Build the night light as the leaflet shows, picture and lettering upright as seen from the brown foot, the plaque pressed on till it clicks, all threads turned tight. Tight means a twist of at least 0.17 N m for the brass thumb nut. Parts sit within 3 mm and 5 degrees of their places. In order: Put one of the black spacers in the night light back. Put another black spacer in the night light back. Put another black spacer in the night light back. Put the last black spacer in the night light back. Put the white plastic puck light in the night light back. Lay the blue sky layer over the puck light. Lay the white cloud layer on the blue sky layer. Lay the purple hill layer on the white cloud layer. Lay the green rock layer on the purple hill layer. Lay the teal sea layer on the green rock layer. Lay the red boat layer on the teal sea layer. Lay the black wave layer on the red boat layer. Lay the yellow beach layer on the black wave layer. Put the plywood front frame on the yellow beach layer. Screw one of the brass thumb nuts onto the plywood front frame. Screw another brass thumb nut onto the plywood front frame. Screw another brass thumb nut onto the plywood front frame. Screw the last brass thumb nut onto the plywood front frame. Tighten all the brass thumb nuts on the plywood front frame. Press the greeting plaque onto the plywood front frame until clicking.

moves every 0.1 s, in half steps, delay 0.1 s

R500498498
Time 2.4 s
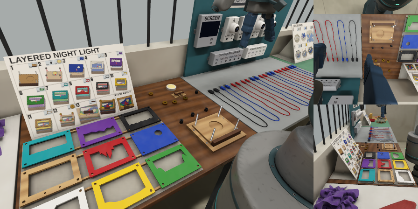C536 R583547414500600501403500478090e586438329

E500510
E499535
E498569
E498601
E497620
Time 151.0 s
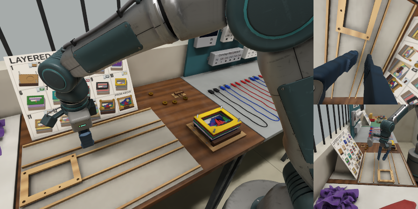C536 R445605346492598516451482586022e536502312

R393506453
R405508457499500502500
R436522471
R466536483
R488530493
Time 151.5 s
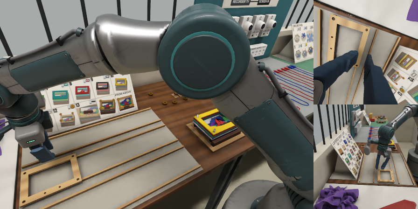C536 R422610336493599515451483586022e518518309

R499512497
R503502499
hold
hold
hold
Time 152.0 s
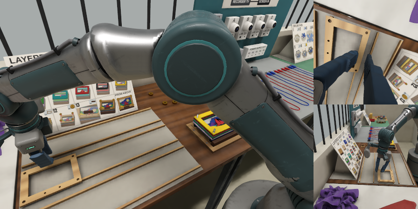C536 R421613336492598515451483586022e516520309

hold
R504496500
hold
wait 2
R504514498
R504530498499500502500
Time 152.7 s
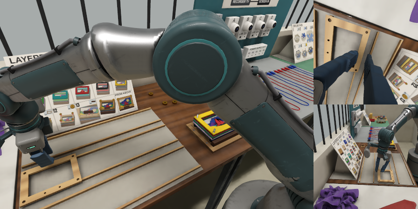C536 R421613336492598515451483586022e516520309

R504534498
R503526499
R503522499
R503520499
R503512499
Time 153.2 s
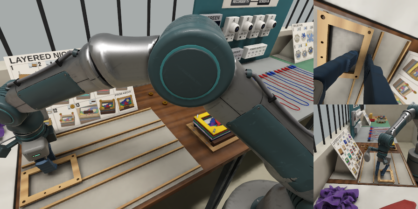C536 R421621336491599515451483586022e514522310

hold
hold
hold
R501498498500500500478
hold
hold
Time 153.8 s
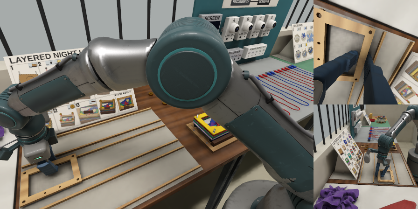C536 R421623336491599515451483586022e514523310

hold
hold
hold
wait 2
R503474499
R509452500
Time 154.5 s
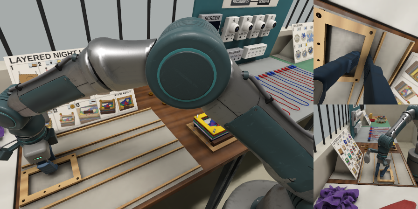C536 R421623336491599515451483586017e514523310

R531442511
R559450522
R588464536
R606476544
R616482547
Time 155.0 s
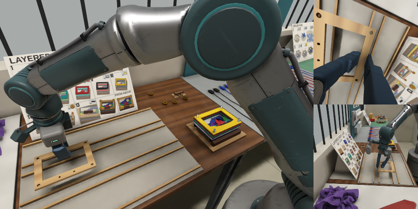C536 R435612342490598515451482586017e524512311

R616482548
R616482548503500499500
R614482547
R614480547
R616482548
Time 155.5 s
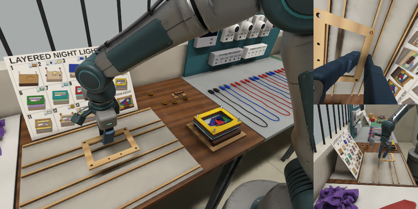C536 R465608355490598516451481585017e546497313

R616482548
R616482548
R616480548
R616482548
R614482547501502498500
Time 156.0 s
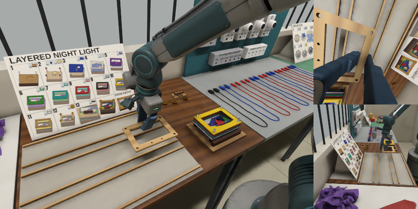C536 R495603367490598516451481585017e566489313

R613482549
R615482549
R615482549
R615482549
R615482549
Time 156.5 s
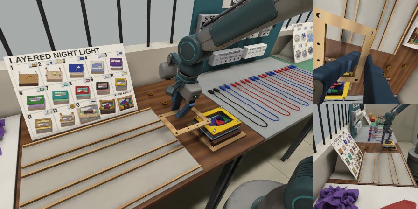C536 R522600379490598516452481586017e581485308

R615482549
R613482548
R602484544
R587492538503500499500
R557516525
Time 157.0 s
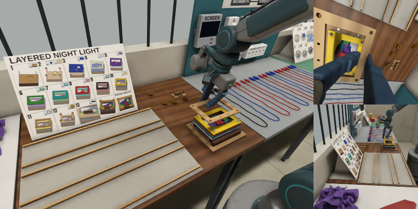C536 R553596392490598516452481586017e589485305

R528536511
R507530504
R502514501
hold
hold
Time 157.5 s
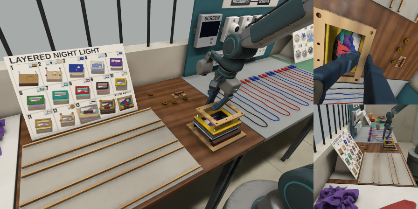C536 R559602395490598517452480585017e588485309

hold
hold
hold
R498498499
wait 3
R500510496499500497500
R500520496
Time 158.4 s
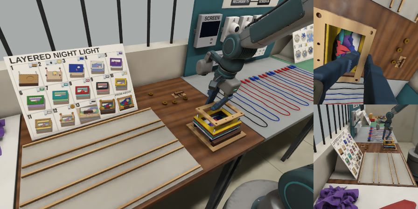C536 R559602395490598517452480585017e588485309

R501522498
R501518498
R502514497
R501514498
R501508498
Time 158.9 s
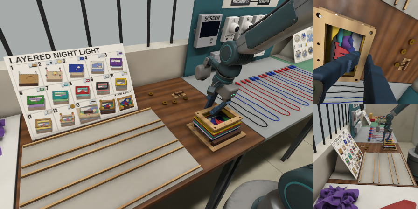C536 R559607395491598517452481585017e587486312

hold
hold
R501504498
R501510498
R501508498
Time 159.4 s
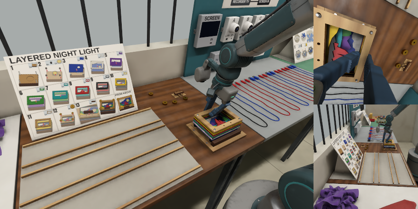C536 R559610395491598517452481585017e587486313

hold
hold
R499498497500500500510
R499498497500500500505
hold
hold
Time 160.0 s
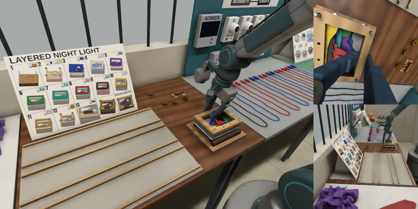C536 R559610395491598517452481585022e586486314

R501496498
R501492498
hold
R501494498
hold
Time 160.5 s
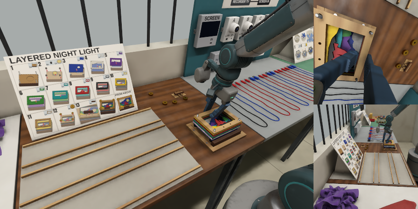C536 R559610394491598517452481585022e587486314

hold
hold
R500474500
R499450502500498500515
R494442515500484500500
R486456533498464499500
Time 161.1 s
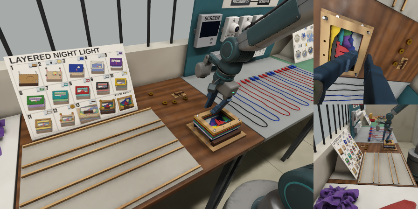C536 R558603395491598517450481585022e588485311

R473484558497438498500
R464506578497416500500
R459518588497404500500
R459518590499402498500
R458518587500402500500
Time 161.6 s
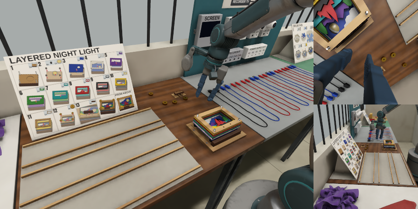C536 R550602414485599506408484535037e583490327

R461518585500404500500
R465518581502410500500
R470518572502420500500
R480530548502446500500
R490544524502472501500
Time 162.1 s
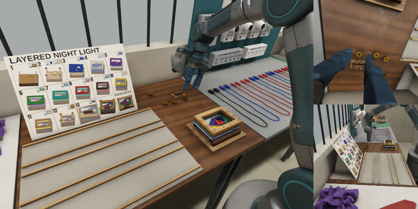C536 R541607435487599494411485458037e575504354

R496534507
R500514500
hold
hold
R501498498
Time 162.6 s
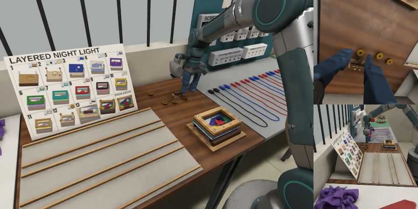C536 R540614437487599493414486451037e573508359

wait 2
R499516497
R498534495
R500544496
R501538498
R503530499
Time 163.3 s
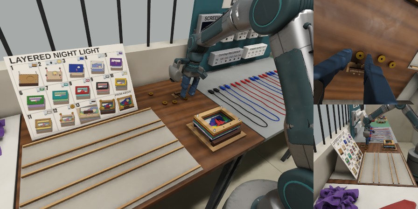C536 R540620436487599493414486452037e572510361

R504520497
R503508499
R501504498
hold
hold
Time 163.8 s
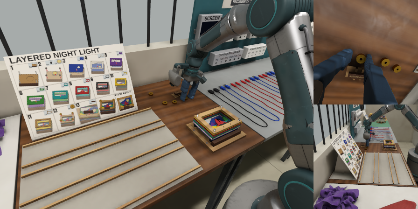C536 R540624437487599494414486452036e572512362

R501504498500500500464
hold
hold
R499500497
hold
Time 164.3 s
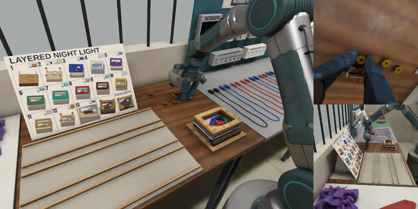C536 R540625437488599494414487452024e572512362

hold
hold
hold
R499476497
R503454495498494499500
R513444485500474500500
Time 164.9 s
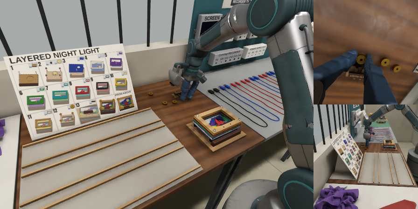C536 R540622437488599494414486451024e572511362

R525452473499448502500
R536460464499426502500
R543464458498414499500
R546468455499408498500
R544468454497406499500
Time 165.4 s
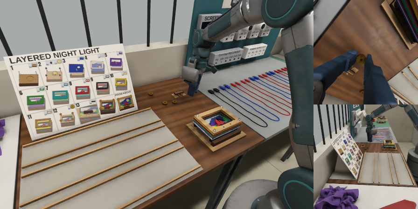C536 R548611429493599488455486412024e575505355

R546470454498406501500
R548470455500406500500
R547468456500406500500
R546468458498406498500
R547470458499406497500
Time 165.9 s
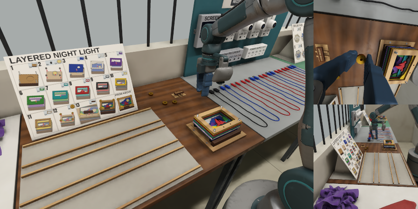C536 R560604417504599487539486409024e579498345

R546470456500406500500
R546468457500406500500
R546468458500406500500
R543472459499410498500
R539476462499416498500
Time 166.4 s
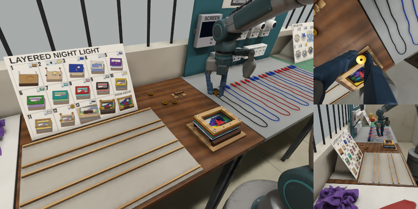C536 R572597406513599495594486470024e584490329

R529494473500436500500
R519510481500458500500
R510514490500480500500
R504508496
R500502498
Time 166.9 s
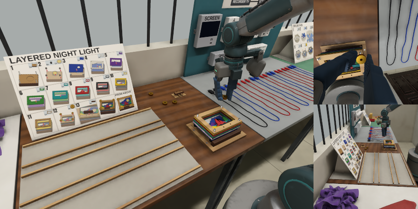C536 R578597401514599501598486512024e587487319

hold
hold
hold
R500510498
R500524496
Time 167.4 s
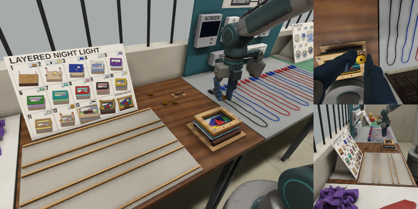C536 R577597401514599501598486511024e587487319

R500532496
R500528496
R500520496
R500514496
R500510498
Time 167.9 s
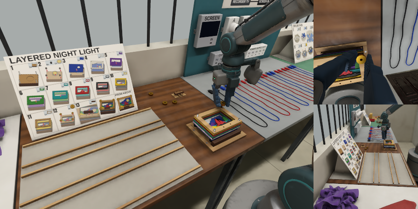C536 R578604401514599501598486511024e586488323

R500508498
R500504498
R500500498
hold
hold
R499500492500550500500
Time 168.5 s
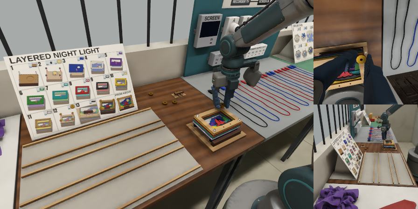C536 R578607401514599501598486511024e586488324

R498500486500600498500
R496500484500620498500
R492500485500622500500
R489500487499624498500
R487500490499624498500
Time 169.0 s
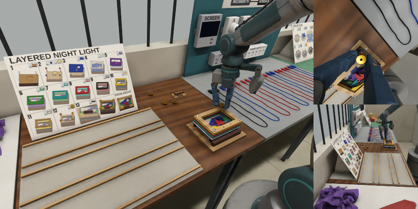C536 R577607398511599491577486438024e586489327

R485500493500622500500
R485500495500622500500
R484500498498624500500
R484500502498624500500
R487500505500622500500
